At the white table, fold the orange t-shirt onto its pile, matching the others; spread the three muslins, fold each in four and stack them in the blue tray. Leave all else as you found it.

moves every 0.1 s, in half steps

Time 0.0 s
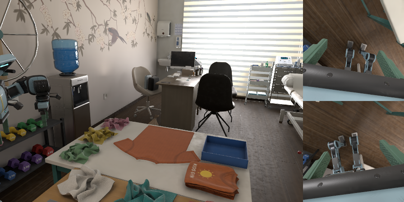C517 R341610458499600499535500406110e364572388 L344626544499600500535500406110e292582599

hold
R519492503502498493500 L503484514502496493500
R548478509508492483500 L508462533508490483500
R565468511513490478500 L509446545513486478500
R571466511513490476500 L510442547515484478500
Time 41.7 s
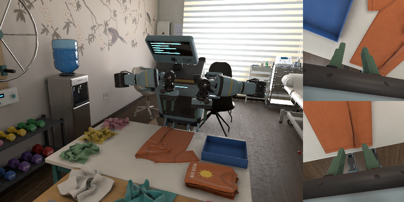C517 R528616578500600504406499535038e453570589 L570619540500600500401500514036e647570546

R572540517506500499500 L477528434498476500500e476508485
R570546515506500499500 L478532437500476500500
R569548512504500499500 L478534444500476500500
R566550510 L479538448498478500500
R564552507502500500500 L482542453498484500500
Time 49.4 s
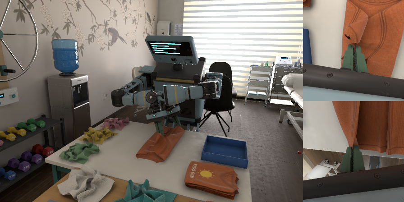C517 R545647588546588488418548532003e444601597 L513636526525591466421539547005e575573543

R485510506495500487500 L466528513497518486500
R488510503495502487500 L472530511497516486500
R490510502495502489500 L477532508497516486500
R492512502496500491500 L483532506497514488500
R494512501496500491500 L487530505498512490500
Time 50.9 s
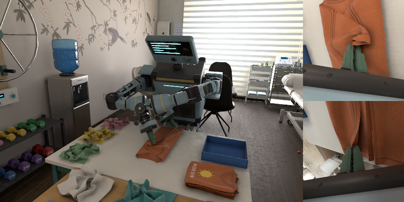C517 R542653589562577482429564528003e432611611 L505652529534583455445556562004e559581552

R498494500500500500523 L499496502500500500522
R496492501 L499492502
R496494501 L499492502
hold
hold
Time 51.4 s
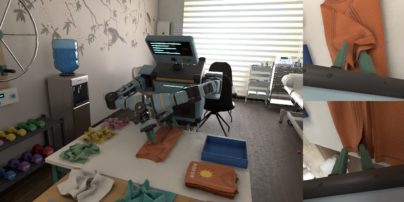C517 R541652589562577482429564528026e432610611 L504650530534583455445556562026e559581552

hold
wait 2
R498502500503500505500 L493502506505498503500
R497502503505500513500 L484502512508498506500
R493502504509500518500e518470466 L481502515511498510500
R489502505510498522500 L482504517511498510500
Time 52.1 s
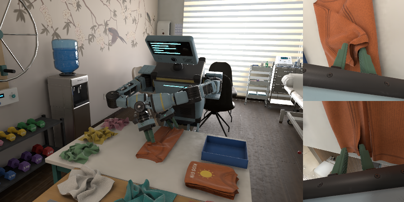C517 R540652590553583485422555531026e434607607 L501651532530587461441549564026e559582552

R483502506510498524500 L484504518513498511500
R480502509513498526500 L484504518516498513500
R476502510513498528500 L485502516516496515500
R472500511512498530500 L487502516516498515500
R464496513511496526500 L493496514516500513500
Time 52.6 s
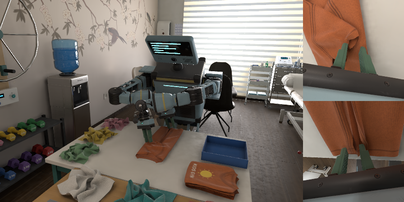C517 R533652592530595496411530534026e440598599 L497651537520595474435532569026e561583550

R458488515510492522500 L499486511516500513500
R442474517507488519500 L504466509517502512500
R432458517504484516500e463446524 L508444506517504512500e538472478
R430448516503484514500 L511434503517506512500e538468478
R435446510503482514500 L513434503517508510500e543472481
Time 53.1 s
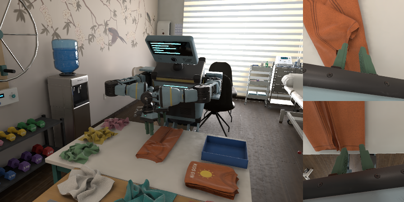C517 R516642597515599504404514523026e433586603 L499639539508599489435513575026e570579545

R444452500501476510500 L518444498513514509500
R454454489495468505500 L522454490508520506500
R460458481492466502500 L530462486505522505500
R461460475492466502500 L535460485504522507500
R461462469492466502500 L541464483504522507500
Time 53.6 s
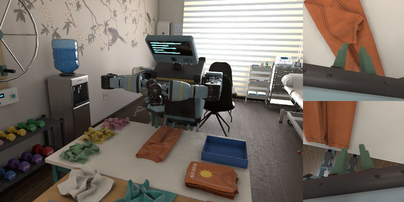C517 R504630592511599502401511493026e425577611 L507626536499600495449504586026e583574540

R462464462492466502500 L547468480505522505500
R463466458492470502500 L548470478505522505500
R466468457492472502500 L549472475505520505500e559488489
R470470456492472502500 L549476475503518505500
R472472455494474501500 L550480477503516503500
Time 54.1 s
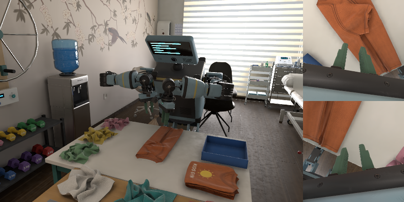C517 R495621580510599498407509465026e422574616 L520619530493600499467498594026e599572537

R474474455494476501500 L548484478503516503500
R479478456494478501500 L546488476503514503500
R483482459494482501500e507486494 L542490479503514503500
R485486467497484503500e505488495 L537492482502512501500
R491492480 L520496489
